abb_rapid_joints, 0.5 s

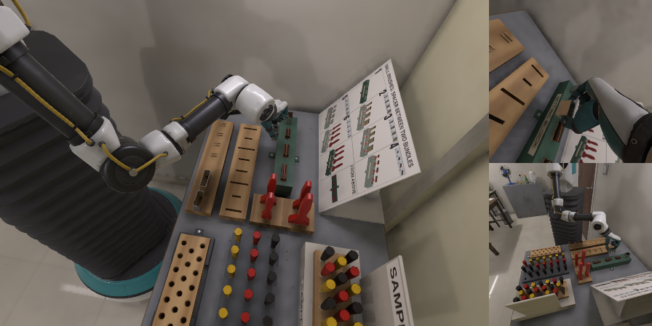R joints 7 26 92 33 -57 -44, 501 -384 86, 22 -30 -93, 81 58 0, 20, tips 14 23 124, 16 70 125, 7 45 63, -10 43 56, -22 42 50. Torso joints 450. Base. Camera 14 -706 704, 43 39 -81, 70 -71 3
MoveAbsJ [6.9,25.6,91.6,32.6,-56.7,-43.8], vmax, fine, tool0;
g_MoveTo 19.7;
Set_thumb [14.4,22.8,124.2];
Set_index [15.8,70.0,125.1];
Set_middle [6.8,44.9,62.8];
Set_ring [-10.0,43.0,55.8];
Set_little [-21.9,41.8,50.5];
Set_torso [450.4];
Set_base [0.0,0.0,0.0];

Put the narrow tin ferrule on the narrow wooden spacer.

MoveAbsJ [19.2,22.5,76.2,33.0,-55.5,-51.3], vmax, fine, tool0;
g_MoveTo 5.1;
Set_thumb [16.4,43.9,118.7];
Set_index [17.4,50.5,119.6];
Set_middle [6.9,45.0,62.8];
Set_ring [-9.9,42.5,55.9];
Set_little [-21.4,41.5,50.7];
Set_base [0.0,0.1,0.0];
